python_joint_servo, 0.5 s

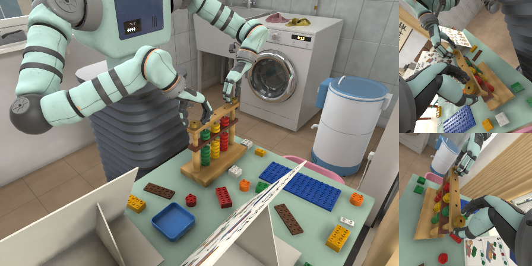R joints 35 46 -36 124 79 -86 34, 399 -108 935, -1 0 -100, 58 81 -1, 37, tips 13 15 104, 20 64 105, 6 64 105. L joints 42 43 -39 113 100 -87 -1, 397 83 934, 0 1 -100, -8 100 1, 37, tips 13 -15 104, 20 -64 105, 6 -65 105. Torso joints 290. Base. Camera 832 -581 1320, -55 63 -55, 76 65 -3
right.servo_j([0.603, 0.809, -0.633, 2.169, 1.381, -1.502, 0.585])
right.gripper.move(0.037)
right.move_thumb(0.013, 0.015, 0.104)
right.move_index(0.020, 0.064, 0.105)
right.move_middle(0.006, 0.064, 0.105)
left.servo_j([0.728, 0.756, -0.689, 1.980, 1.752, -1.515, -0.012])
left.gripper.move(0.037)
left.move_thumb(0.013, -0.015, 0.104)
left.move_index(0.020, -0.064, 0.105)
left.move_middle(0.006, -0.065, 0.105)
torso.move(0.290)
base.move(0.000, 0.000, 0.000)

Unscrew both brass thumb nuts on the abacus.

right.servo_j([0.566, 0.494, -0.718, 2.262, 1.086, -2.409, 1.977])
right.gripper.move(0.036)
right.move_index(0.020, 0.063, 0.105)
left.servo_j([1.007, 0.621, -0.867, 1.578, 2.431, -2.048, -0.771])
left.gripper.move(0.038)
left.move_thumb(0.013, -0.014, 0.104)
left.move_middle(0.006, -0.064, 0.106)
